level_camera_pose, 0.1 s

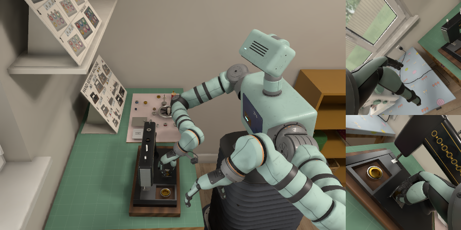R 4 891 805, 0 100 0, -100 0 -10, 6, tips 12 30 105, 20 49 105, 6 48 104. L 109 624 472, 0 100 0, 98 0 18, 81, tips 13 10 103, 18 -89 104, 3 -90 105. Base. Camera 966, 2 59 81, 100 -3 0
R501723451500600500400500490006t500500500i500500500m500500500 L527656368500600500598500518081t500500500i500500500m500500500 B500500500

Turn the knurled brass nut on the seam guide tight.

R501725452500600500400500499008t505499501i500501500m500502503
